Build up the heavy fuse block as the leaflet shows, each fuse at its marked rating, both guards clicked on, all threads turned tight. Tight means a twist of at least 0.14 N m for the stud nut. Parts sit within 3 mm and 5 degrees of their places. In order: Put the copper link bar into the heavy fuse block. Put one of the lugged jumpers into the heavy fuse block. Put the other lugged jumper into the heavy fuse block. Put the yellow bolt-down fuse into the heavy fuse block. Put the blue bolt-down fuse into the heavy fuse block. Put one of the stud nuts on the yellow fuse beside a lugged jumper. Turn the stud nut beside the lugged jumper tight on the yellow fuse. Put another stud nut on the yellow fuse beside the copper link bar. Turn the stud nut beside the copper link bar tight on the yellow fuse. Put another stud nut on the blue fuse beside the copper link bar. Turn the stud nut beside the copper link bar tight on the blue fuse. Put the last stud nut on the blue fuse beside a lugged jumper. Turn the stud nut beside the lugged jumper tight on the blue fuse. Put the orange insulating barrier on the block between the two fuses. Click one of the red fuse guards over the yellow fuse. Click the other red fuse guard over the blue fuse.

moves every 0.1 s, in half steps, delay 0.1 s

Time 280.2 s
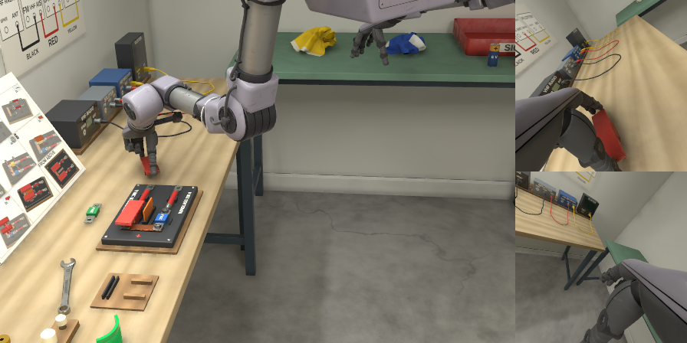C527 R578632685500600500436500577096t515488623i526605624m505606625r484606622l460602603e654567613 L425670597500600500533500406096t515512623i526396625m505394625r489460566l473463559e491608521

hold
hold
L501500501t500496501i500503501m500503500
Lt500495502i500505501m500505500
Lt500494501
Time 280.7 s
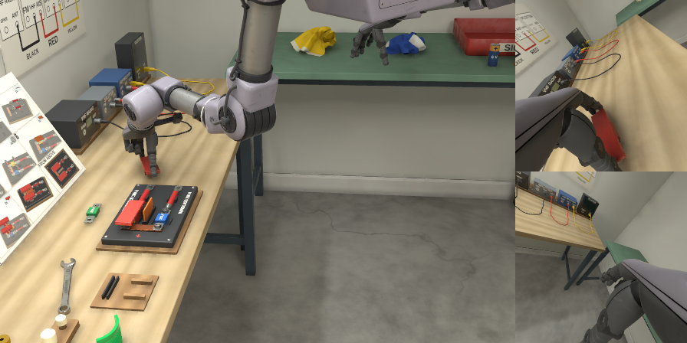C527 R578632685500600500436500577096t515488623i526605624m505606625r484606622l460602603e654567613 L425671597500600500533500406096t515510624i526397625m505395625r489460566l473463559e491608521

Lt500495501i500503500m500505500
Lt500501500i500498500m500505500
Lm500505500
Lt500498500i500501500m500499500
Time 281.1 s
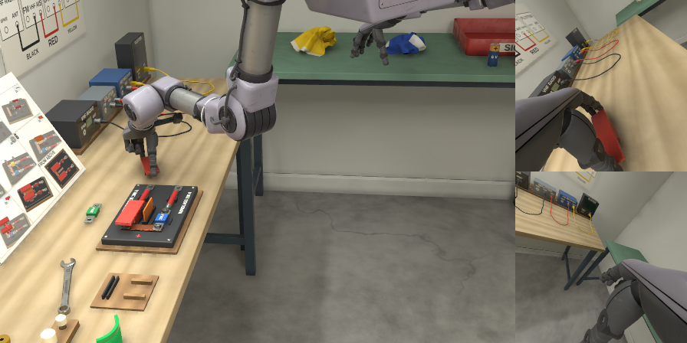C527 R578632685500600500436500577096t515488623i526605624m505606625r484606622l460602603e654567613 L425671597500600500533500406093t515508624i525399626m505401625r489460566l473463559e491608521

Lt500491502i500504501m500500501r500500499l500500499
L499498501t500487502i500505500m500502500r500500497l500500498
L500488500t501486502i500504500m500506500l500500497
L500472500r500500497
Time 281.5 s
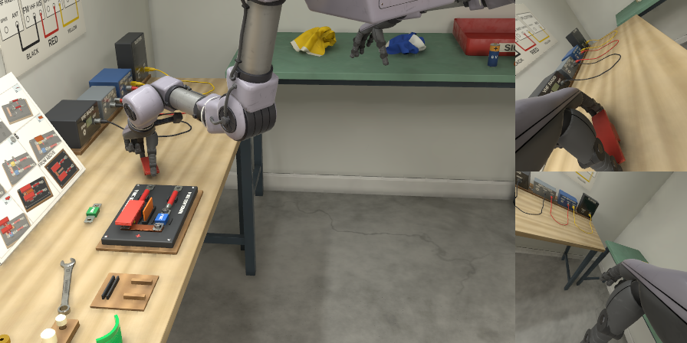C527 R578632685500600500436500577096t515488623i526605624m505606625r484606622l460602603e654567613 L425670597500600500533500406089t514506625i525401626m505401626r489460564l473463558e491608521

L501440499r500500497l500500498
L503414489500502500500t501488502m500504500l500500498
L512424449500508500500i500503500r500500497l500500498
L523454406499516501500
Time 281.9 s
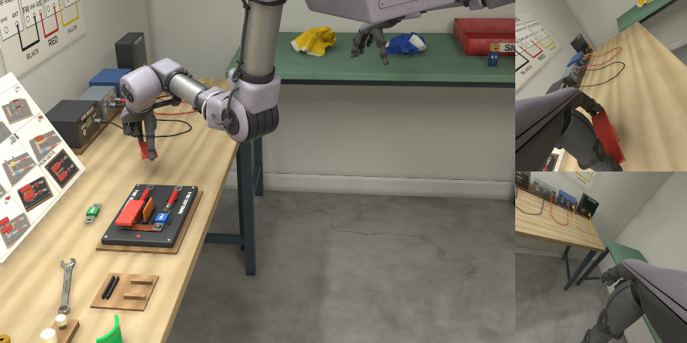C527 R578632685500600500436500577096t515488623i526605624m505606625r484606622l460602603e654567613 L426657596500600500532500405089t515506624i525402627m505402625r489460561l473463555e492609520

L532480375497522500500i500503500r500499497l500499498
L534494370499524499500
L532500369500524500500
L534502368500524500500t501487502r500499498l500499498
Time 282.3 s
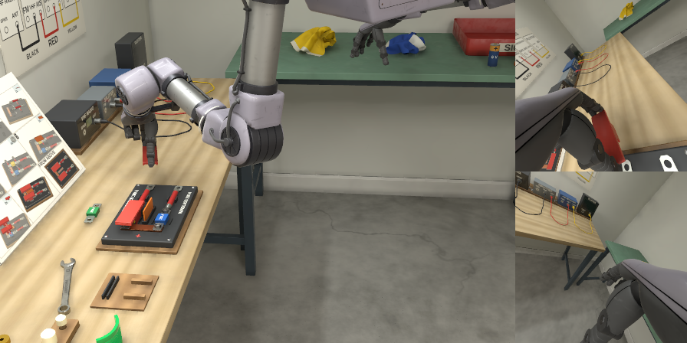C527 R578632685500600500436500577096t515488623i526605624m505606625r484606622l460602603e654566613 L432653571499600500518500402089t515506624i525402627m505402625r488459558l473462553e493610496

L534502370499524499500
L532502372497524500500
L531502373499524501500
L532504378500522500500r500499500l500499499
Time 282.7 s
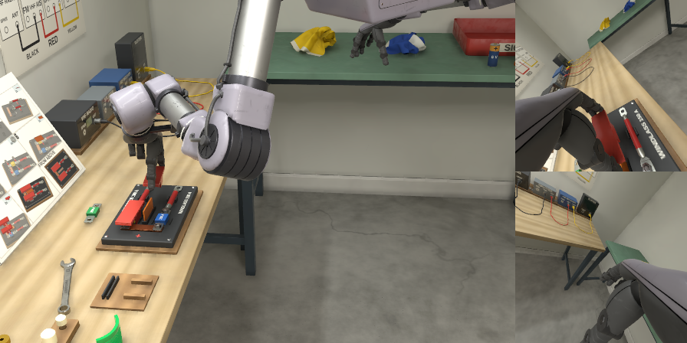C527 R578632685500600500436500577096t515488623i526605624m505606625r484606622l460602603e654566613 L438653544497600499501499400089t515506624i525402627m505402625r488458556l473461551e487598461

L527518401500518500500
L518534435500512500500
L509532469
L502520490499502499500
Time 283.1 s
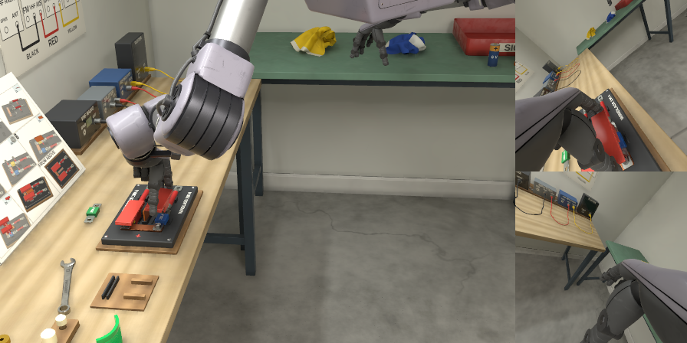C527 R578632685500600500436500577096t515488623i526605624m505606625r484606622l460602603e654566613 L443658526497600499489499401089t515506624i525402627m505402625r488457556l472460550e478577439

L499510499
L499506501
hold
L500502500
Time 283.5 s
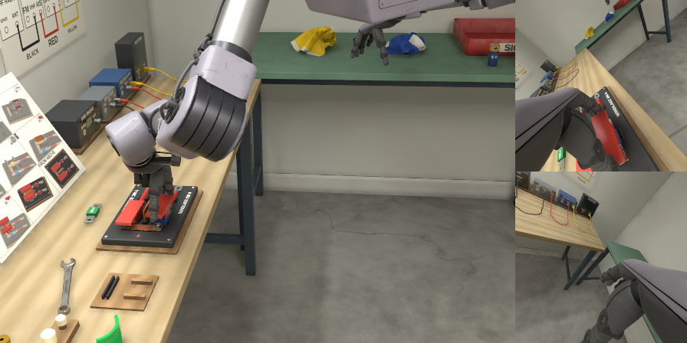C527 R578632685500600500436500577096t515488623i526605624m505606625r484606622l460602603e654567613 L443660526497600499489498401089t515506624i525402627m505402625r488457556l472460550e479578440

hold
hold
hold
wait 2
L499502501502498490500
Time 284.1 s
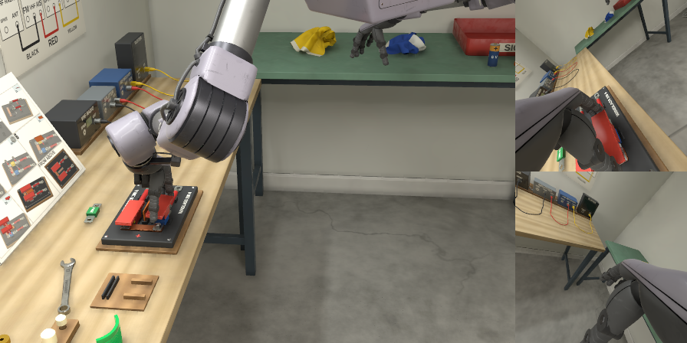C527 R578632685500600500436500577096t515488623i526605624m505606625r484606622l460602603e654567613 L443660526497600499489498401089t515506624i525402627m505402625r488457556l472460550e479579440

L499506504503498480500
L497508503502498484500t502487502i500502500
L499510501
L501512499
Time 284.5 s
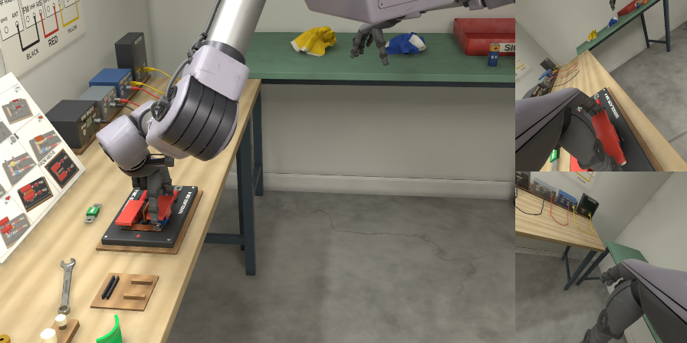C527 R578632685500600500436500577096t515488623i526605624m505606625r484606622l460602603e654567613 L443661526506600500490501400089t515506625i525402627m505402625r488457556l472460550e476579441

L500514500
L500512500
L500510500
L500506500
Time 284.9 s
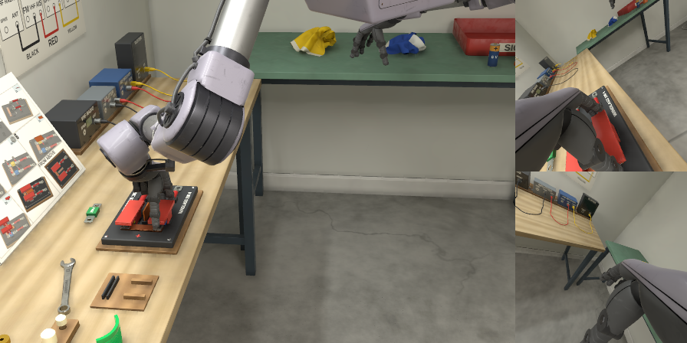C527 R578632685500600500436500577096t515488623i526605624m505606625r484606622l460602603e654567613 L443664526507600500490500400089t515506625i525402627m505402625r488457556l472460550e478581443

L497506500
Lt500488502i500502500
L499502501
hold
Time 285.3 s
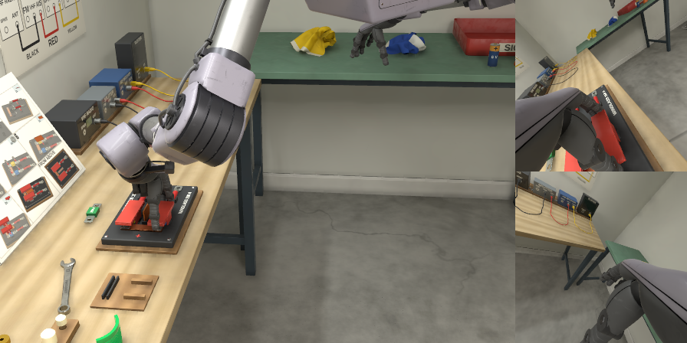C527 R578632685500600500436500577096t515488623i526605624m505606625r484606622l460602603e654567613 L443664526507600500490501400089t515506625i525402627m505402625r488457556l472460550e478582443

hold
Lt500480503i500505501m500507501l500500501
L500502500t501459500i499515502m500517500r500501502l500500502
L500504500t504436490i498528501m500529497r500501501
Lt505430486i498531500m500532495
L501508501i498531500r500499499l500500499
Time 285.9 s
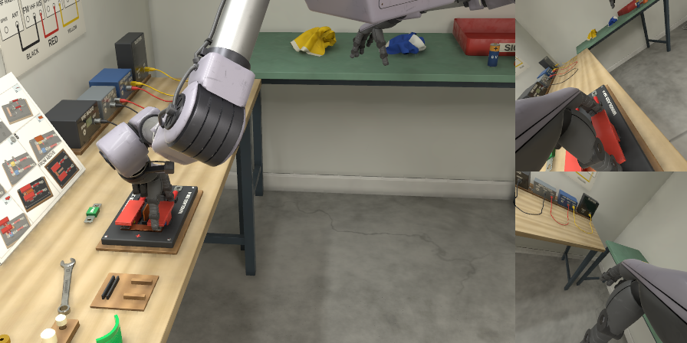C527 R578632685500600500436500577096t515488623i526605624m505606625r484606622l460602603e654567613 L443664526507600500490501400086t514504625i525403627m505403626r488458557l472460552e478582443

L500512503i498532500m500533495
L500516503i498531500r500499499
L500520503i498531500
L501522501i497533500m500532495
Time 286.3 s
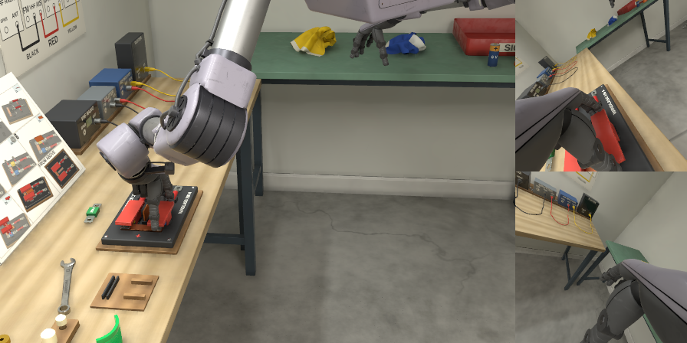C527 R578632685500600500436500577096t515488623i526605624m505606625r484606622l460602603e654567613 L443665526506600500490500400086t514504625i525404627m505404625r488457556l472460551e479583444

L501522501
L501524501
L500524500
L500524500
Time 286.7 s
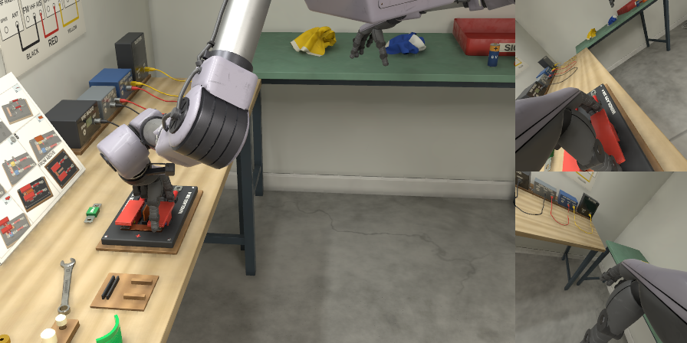C527 R578632685500600500436500577096t515488623i526605624m505606625r484606622l460602603e654567613 L443666526506600500490500400086t514505624i525405627m505404625r488457556l472460551e480584444

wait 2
L500512500
L500502500
L501500501
L500498503
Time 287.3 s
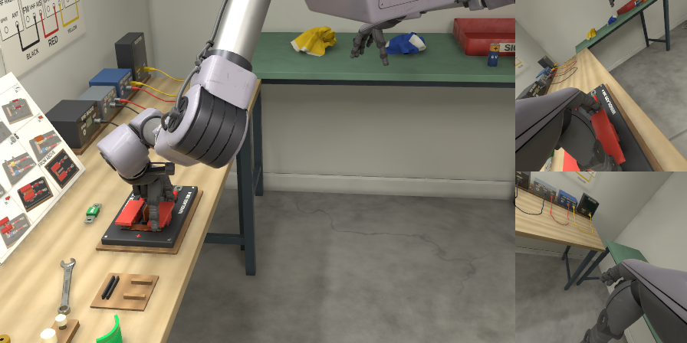C527 R578632685500600500436500577096t515488623i526605624m505606625r484606622l460602603e654567613 L443665526506600499490500400085t514505625i525405627m505404625r488457556l472460551e479583444

hold
hold
L499498501
hold
L500496503
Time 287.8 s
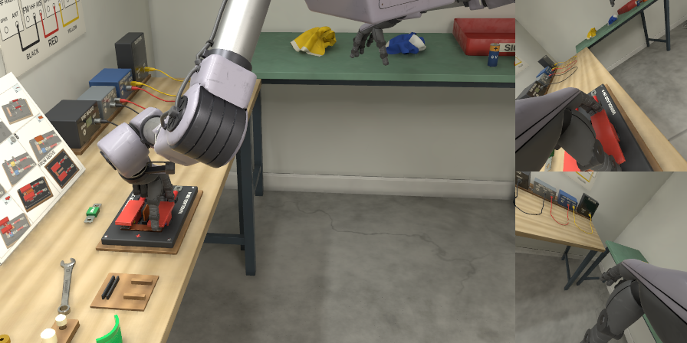C527 R578632685500600500436500577096t515488623i526605624m505606625r484606622l460602603e654566613 L443665526507600499491500400085t513504625i525404627m505404625r488457556l472460551e479583444

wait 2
Lt504446495i498525501m500525497
L499496501503502500500t501482502i499508501m500509500
Lt500501500i500499500m500499500
L499496501
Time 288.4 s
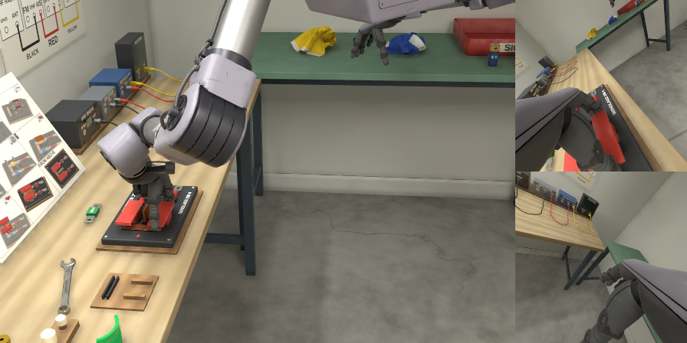C527 R578632685500600500436500577096t515488623i526605624m505606625r484606622l460602603e654566613 L443665526506600499490500400087t513506624i525404627m505403626r488457556l472460551e479582443

L499492501i500499500m500499500
L500488500t500499500i500499500m500499500
L500480500t500501500i500498500m500497500
L500474500t500504499i500496499m500493500r500501503l500501502
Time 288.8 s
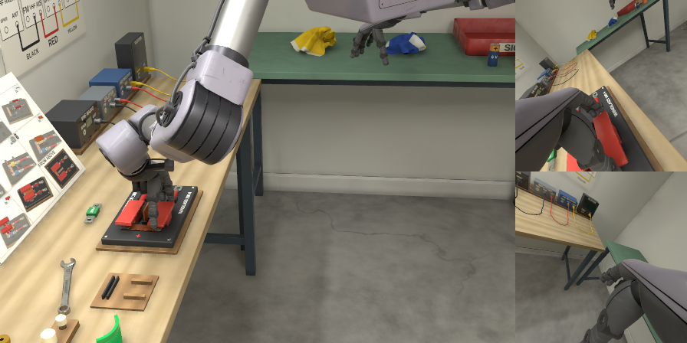C527 R578632685500600500436500577096t515488623i526605624m505606625r484606622l460602603e654566613 L443663526506600500490501401090t513507624i525402626m505402626r488457556l472460551e478581443

L501480499t501504499i501495499m500493500r500501505l500501504
Li500496498r500501505l500501504
Lt501502500i500496499r500501505l500501505
Lt501501500i500497499r500501504l500501504
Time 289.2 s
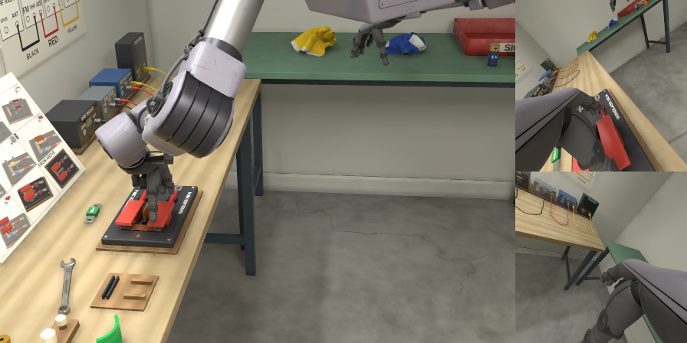C527 R578632685500600500436500577096t515488623i526605624m505606625r484606622l460602603e654567613 L443659526506600500490501401096t514511623i526397625m505395626r488458561l473461555e475577440

Lr500502504l500501504
L500498500
L500486500
L497472503
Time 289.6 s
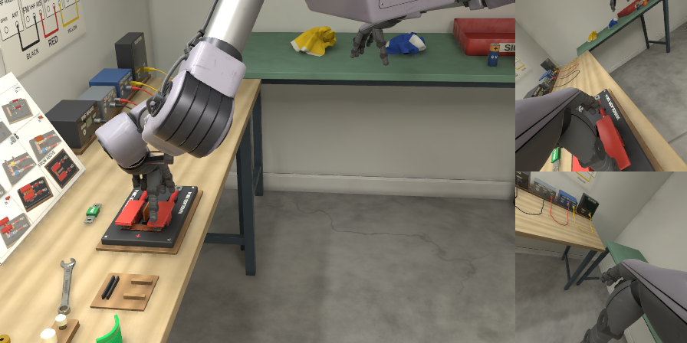C527 R578632685500600500436500577096t515488623i526605624m505606625r484606622l460602603e654567613 L443659526507600500490501401096t515512623i526395624m505394626r489460566l473463559e475577440

L490456513
L481444527
L475434535
L472430538
